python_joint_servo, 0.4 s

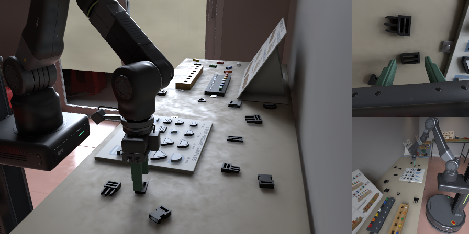R joints 22 43 86 0 50 -30, 506 -249 33, 0 0 -100, -15 99 0, 55. Torso joints 395. Base. Camera 737 -823 457, -23 88 -41, 97 25 0
arm.servo_j([0.381, 0.753, 1.504, -0.002, 0.881, -0.525])
arm.gripper.move(0.055)
torso.move(0.395)
base.move(0.000, 0.000, 0.000)

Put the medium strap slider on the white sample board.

arm.servo_j([0.380, 0.781, 1.509, -0.002, 0.850, -0.516])
